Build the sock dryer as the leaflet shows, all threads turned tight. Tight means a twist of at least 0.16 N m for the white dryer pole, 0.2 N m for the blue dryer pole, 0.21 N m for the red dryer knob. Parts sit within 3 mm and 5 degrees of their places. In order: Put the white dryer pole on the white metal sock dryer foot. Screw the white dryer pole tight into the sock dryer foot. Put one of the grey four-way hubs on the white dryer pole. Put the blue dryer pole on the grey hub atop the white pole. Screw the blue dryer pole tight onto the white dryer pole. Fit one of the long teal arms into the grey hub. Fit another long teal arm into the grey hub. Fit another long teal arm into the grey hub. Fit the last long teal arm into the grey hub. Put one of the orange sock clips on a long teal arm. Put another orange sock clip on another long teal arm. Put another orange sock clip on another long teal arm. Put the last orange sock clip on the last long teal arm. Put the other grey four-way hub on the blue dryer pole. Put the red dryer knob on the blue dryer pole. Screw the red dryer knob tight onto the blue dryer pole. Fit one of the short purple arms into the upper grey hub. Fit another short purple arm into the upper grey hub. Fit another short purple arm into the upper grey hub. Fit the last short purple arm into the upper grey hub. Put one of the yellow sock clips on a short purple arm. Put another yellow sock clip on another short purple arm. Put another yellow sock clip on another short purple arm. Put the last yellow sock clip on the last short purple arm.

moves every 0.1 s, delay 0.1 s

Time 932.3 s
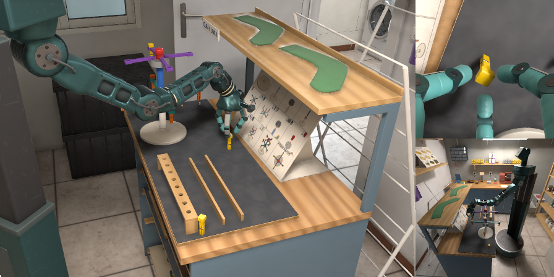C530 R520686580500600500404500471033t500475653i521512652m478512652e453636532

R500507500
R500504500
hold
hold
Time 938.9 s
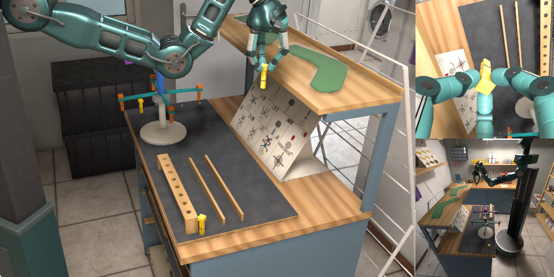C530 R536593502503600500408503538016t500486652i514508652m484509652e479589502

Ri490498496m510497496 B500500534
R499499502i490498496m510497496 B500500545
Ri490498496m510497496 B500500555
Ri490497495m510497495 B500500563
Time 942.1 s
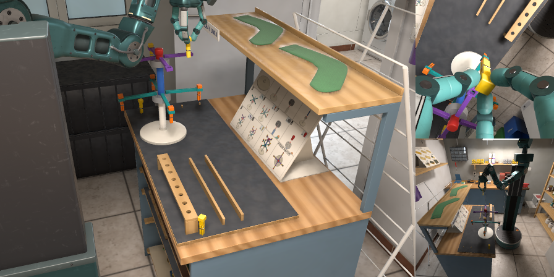C530 R485593558502600502407503462016t500485652i514508652m484509652e445589518

Ri489498496m510497496
Ri489498496m510497496
Ri490498496m510498496
Ri490498495m510498496
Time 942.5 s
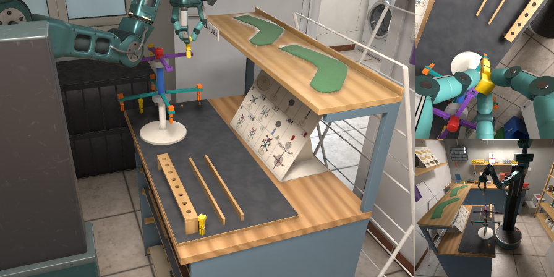C530 R486593557502600502407503462016t500485652i514508652m484509652e445589518

Ri489498495m510498496
Ri490498496m510498496
R496502505i490498496m510498496
R489505514499500501500i490498496m510498496
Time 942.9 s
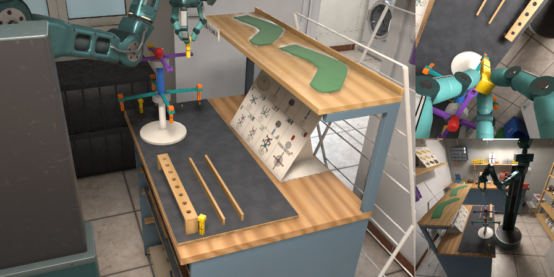C530 R486593558502600502407503463016t500485652i514508652m484509652e444589518

R482508524498500502500i489498496m510498496
R478510530i489498496m510498496
R477513533i489498495m510498496
R477514533500500501500i490498495m510498496
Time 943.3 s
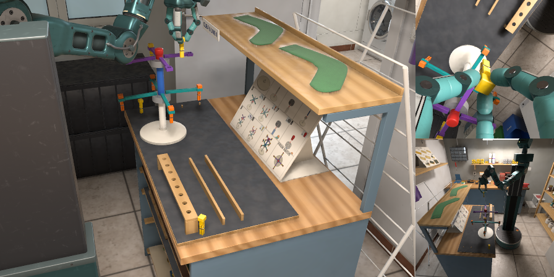C530 R478597568500600500407500462016t500485652i514508652m484509652e438588523

R479515529501500502500i490498495m510498496
R482516523503500502500i490498496m510498496
R488518515503500502500i490498496m510498496
R494519508502500502500i490498496m510498496
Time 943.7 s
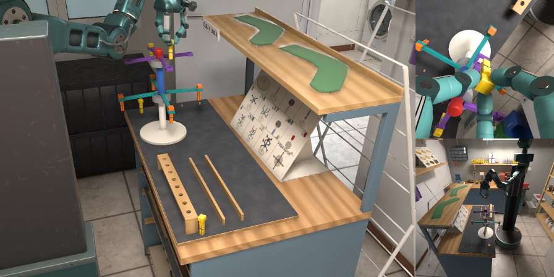C530 R470603578498600501407499462016t500485652i514508652m484509652e433587526

R498514503i489498496m510498496
R500506501i489498496m510498496
Ri489498495m510498496
Ri490498495m510498496
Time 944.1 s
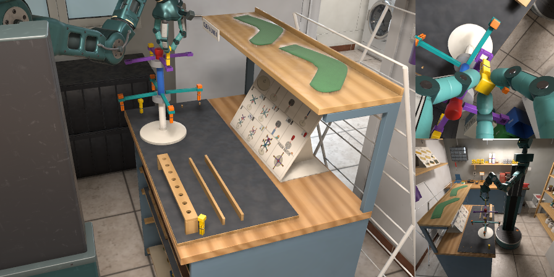C530 R469609581496600503407498462016t500485652i514508652m484509652e432590525

Ri490498495m510498496
Ri490498496m510498496
R500501500i490498496m510498496
R500502500500499498500i490498496m510498496
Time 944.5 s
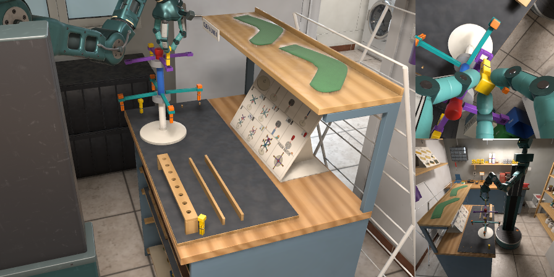C530 R469608581496600503407498462016t500485652i514508652m484509652e432590525

R500504500i489498496m511498496
R500504500501499498500i489498496m511498496
R500503500i489498496m510498496
R500504500500500500500i490498495m510498496
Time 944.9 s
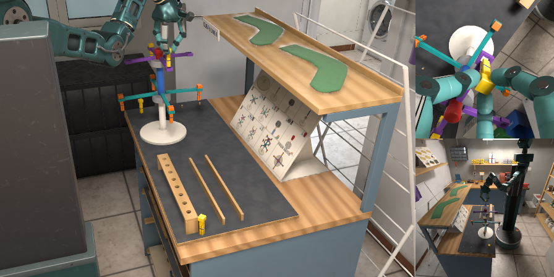C530 R469610581499600504408500461016t500485652i514508652m484509652e431593524

R500505500i490498495m510498496
R500505500i490498495m510498496
R500503500i490498496m510498496
R500502500i490498496m510498496
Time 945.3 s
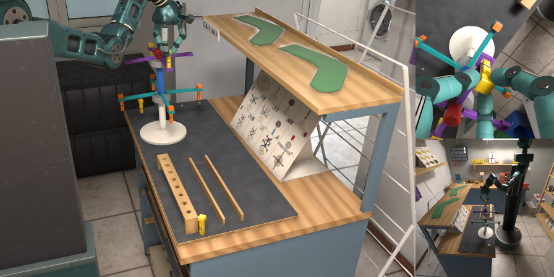C530 R469612581498600503408500461016t500485652i514508652m484509652e431593524

Ri490498496m510498496
Ri489498496m510498496
Ri489498496m510498496
R500501500i489498496m511498496
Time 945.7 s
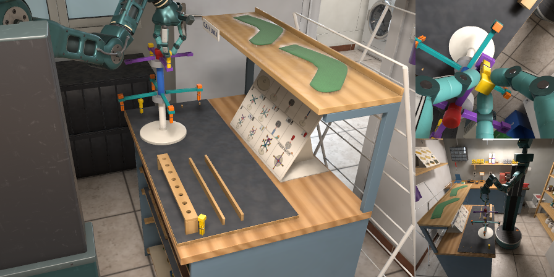C530 R469612581498600503408500461016t500485652i514508652m484509652e431593524

R500506500i490498496m510498496
R499512500i490498495m510498496
R499515500i490498495m510498496
R500515500i490498496m510498496
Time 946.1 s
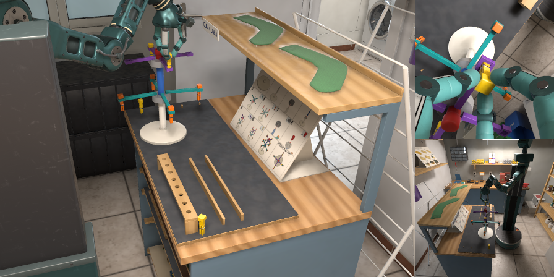C530 R469616581498600503408500461016t500485652i514508652m484509652e430596523

R500514500i490498496m510498496
R500511500i490498496m510498496
R499508500i489497495m511498495
R500506500i489497495m511498495
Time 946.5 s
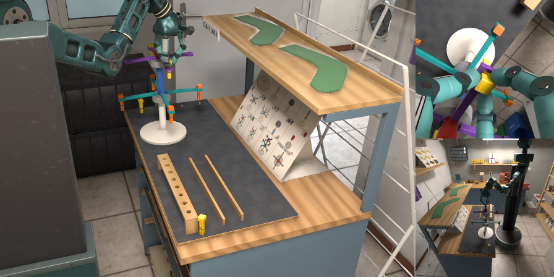C530 R469621581498600503408500461016t500485652i514508652m484509652e429598521

R500504500i490498496m510498496
R500502500t500502499i493499497m506499497
Rt500501500i498500500m502500500
Rt500499500i501500500m499500500
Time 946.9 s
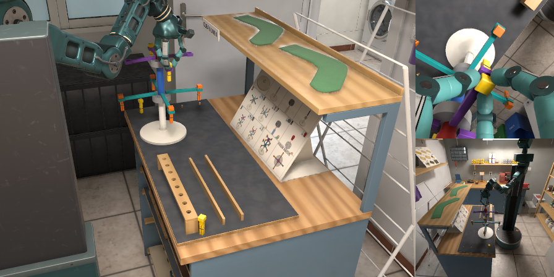C530 R469623581498600503408500461017t500485652i514508652m484509652e429599521

Rt500498500i501501500m499501500
Rt500497500i502501500m498501500
Rt500497500m498501500
Rt500494500i504502500m495503500
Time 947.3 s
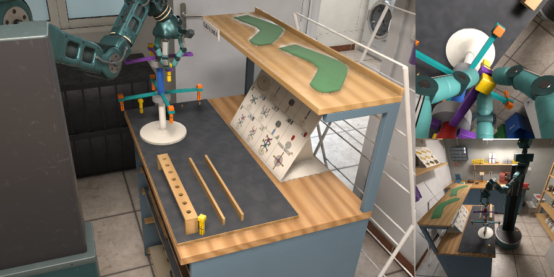C530 R469623581498600503408500461021t500483652i516510653m482510652e429599521

Rt500494500m494503500
hold
Ri502501500m498501501
Rm501499501
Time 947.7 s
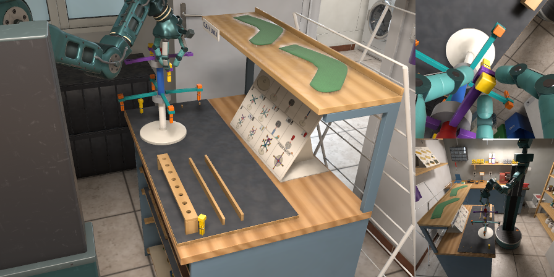C530 R469623581498600503408500461032t500476652i520512653m477513652e429599521

Rm503498500
hold
hold
R500486499
R502474495500501500500
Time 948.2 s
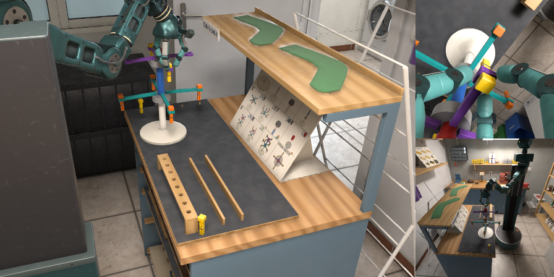C530 R469622581498600503408500461031t500476652i521512653m479512652e429598521

R507476480498504499500
R512490464497508499500
R515505457497511499500
R516517455498512500500
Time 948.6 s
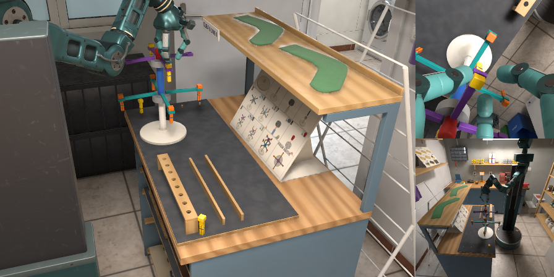C530 R471614573500600502406500467031t500476652i521512653m480512652e432598520

R516525455499511500500
R515527457500511500500
R514528458500511500500
R513528457499510500500
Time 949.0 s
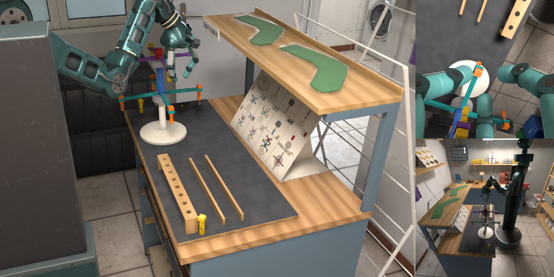C530 R479625552500600501401500485031t500476652i521512653m480512652e434612506

R513529456499510500500
R512528457499510500500
R512528457500510500500
R511528457500510500500
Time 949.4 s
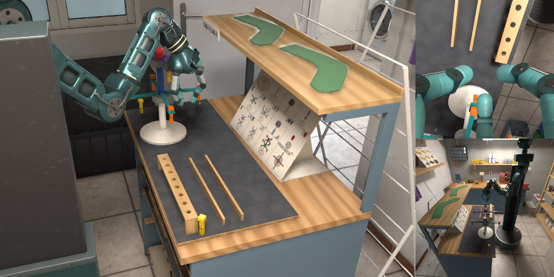C530 R485637534500600500400500500031t500476652i521512653m480512652e433622493

R511528456499510500500
R510528456499510500500
R510528456500510500500
R509527456500510500500
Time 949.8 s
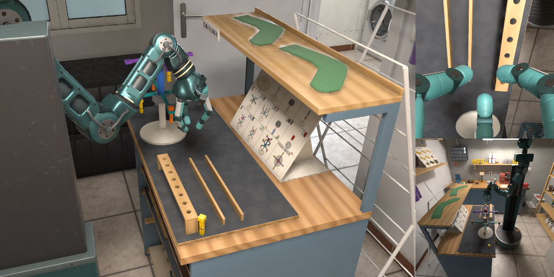C530 R489649515500600500401500515031t500476652i521512653m480512652e430629481

R509527456500510500500
R508527456499510500500
R507527455499510500500
R507527455500510499500
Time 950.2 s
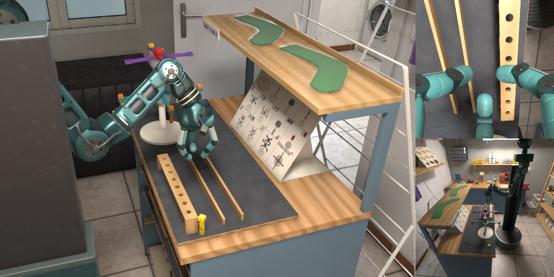C530 R493661496499600500404499529031t500476652i521512653m480512652e426634470

R507528456500510499500
R506528456499509500500
R505526460499508500500
R504525466500508499500
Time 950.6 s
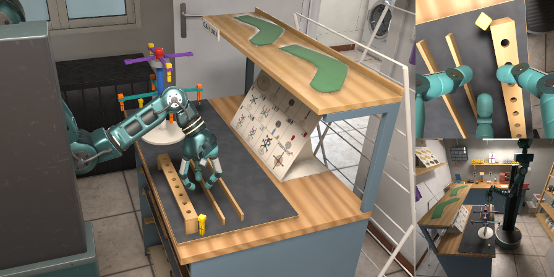C530 R496672477499600500409499542031t500476652i521512653m480512652e422636463

R502524476500506499500
R501521486
R501513494499501500500
hold
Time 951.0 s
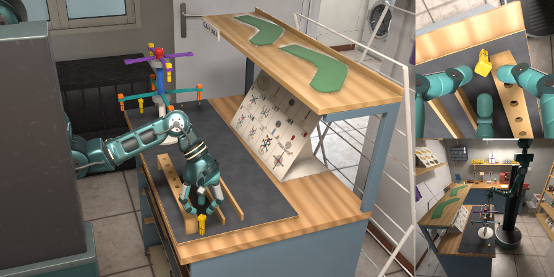C530 R497682468500600501413500549031t500476652i521512653m480512652e420637460

R500500500
hold
R499501500
R500506501500498499500
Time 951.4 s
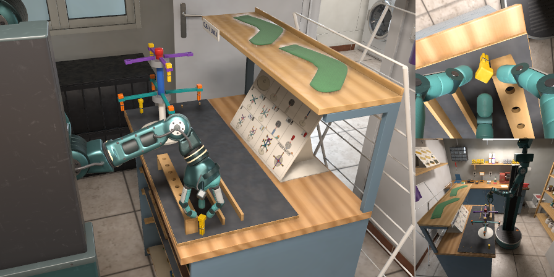C530 R498682468500600500413500549031t500476652i521512653m480512652e419637460

R500511501500497499500
R500512501
R500510501
R501506500
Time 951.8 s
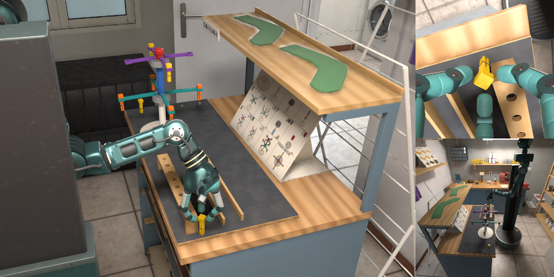C530 R498687469501600500411501547031t500476652i521512653m480512652e418637460

R500504500
hold
R500500500
Rt500503500i497498500m502499500
Rt500505500i495497500m504498500
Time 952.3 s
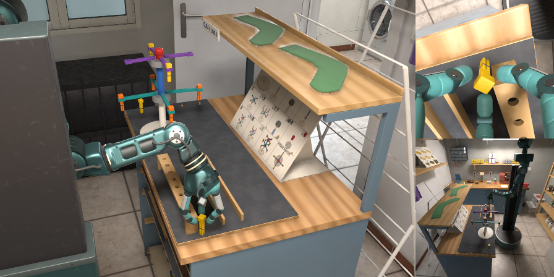C530 R498688469501600500412501547031t500476652i521512653m480512652e418637460

hold
Rt500505500i495497500m504498500
Rt500505500i495497500m504498500
Rt500505500i499499499m501499500
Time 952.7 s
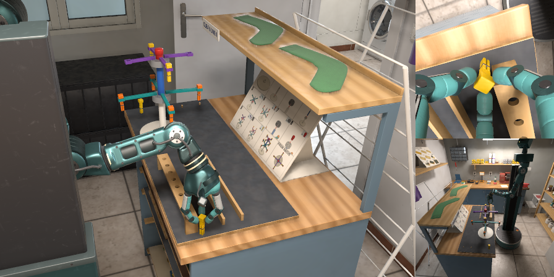C530 R498688469501600500412501547021t500482652i516509653m483510652e418637460

Rt500501499i497498498m502499499
Rt500503498i493496496m506496497
Rt500505497i490494495m510494495
hold
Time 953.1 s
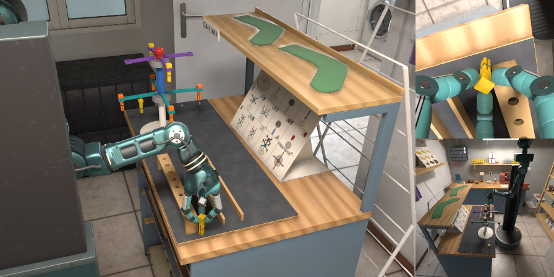C530 R498688469501600500412501547018t500484652i515509652m483510653e418637460

Ri491495496
hold
hold
R500490501
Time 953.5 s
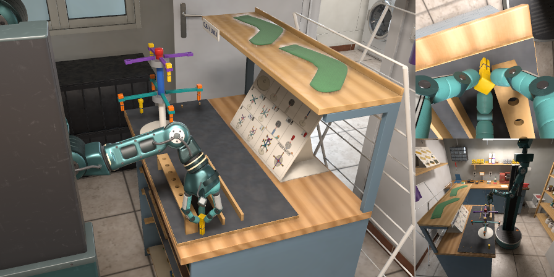C530 R498688469501600500412501547017t500485652i514508652m484509652e418637460

R501479503500499500500
R505475512501497499500
R506476523501496499500
R503475535500494500500
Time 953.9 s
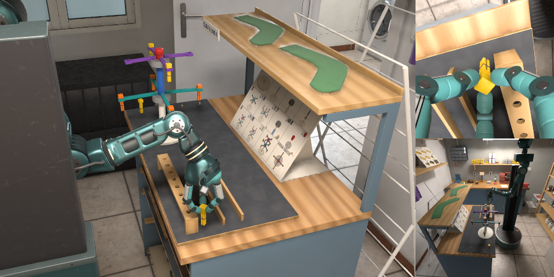C530 R499679474502600501410501543017t500485652i514508652m484509652e421637462

R497473542500493501500
R491474545500492502500
R487474545500492502500
R485474545500492501500
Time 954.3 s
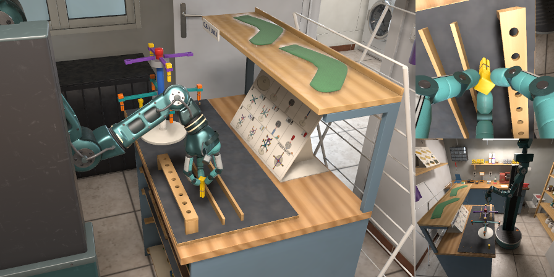C530 R496667492500600500406500533017t500485652i514508652m484509652e425634469

R483475544500492501500
R482476544500492500500i491496496
R482475544500492500500i491496496
R481475544500492501500i491496496
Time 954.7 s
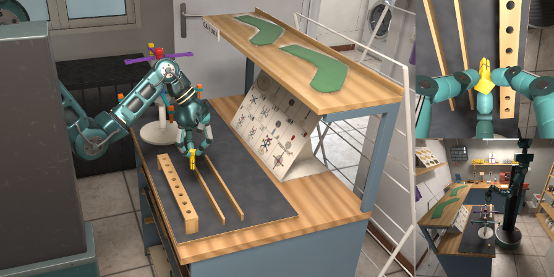C530 R488657511500600500402500522017t500485652i514508652m484509652e427632478

R480475544500492501500i491496496
R479476543500492500500i491497496
R478476542501492500500i491497496
R478475541501492501500i491497496m510495495
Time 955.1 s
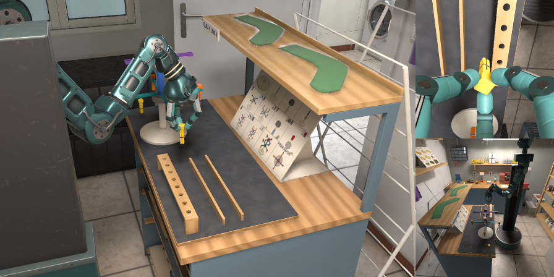C530 R479646529500600500401500510017t500485652i514508652m484509652e427627489

R477474542500492501500i491497496m510495495
R477474542500492500500i491497496m510495495
R476475541500492500500i491497496m509496496
R476475540501492500500i490497496m509496496
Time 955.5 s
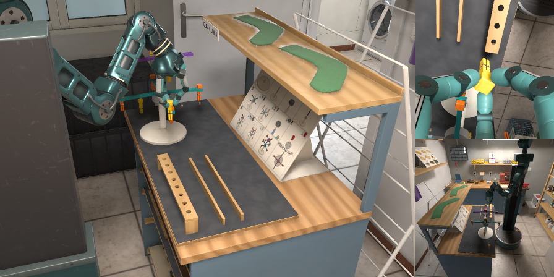C530 R469636547500600500400500498017t500485652i514508652m484509652e426620502

R475474540501491500500i490497496m509496496
R475473539500491500500i490497496m509496496
R474473539500492500500i490497496m509496496
R474473538500492501500i490497496m509496496
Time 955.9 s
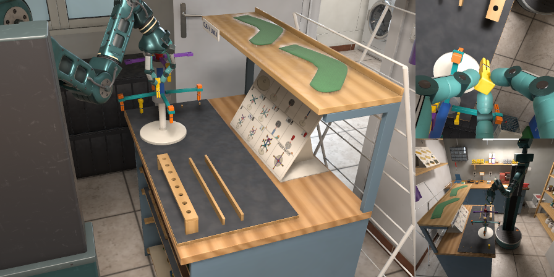C530 R458624563500600500401500486017t500485652i514508652m484509652e422610515

R473473538500492501500i490497496m510496495
R472473537501492500500i490497496m510496495
R471473536501492500500i490497496m509496496
R470474536501492500500i490497496m509496496
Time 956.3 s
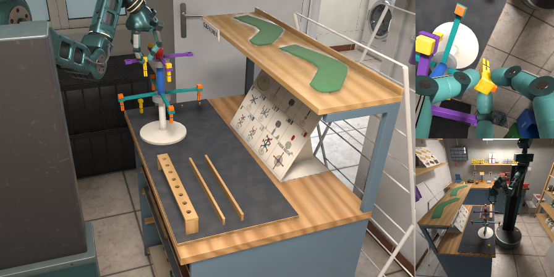C530 R448614577500600500403500476017t500485652i514508653m484509652e418601524

R470475536501491500500i490497496m509496496
R471480534502492500500i490497496m509496496
R474487531503493500500i490497496m509496496
R482502521502495500500i490497496m509496496
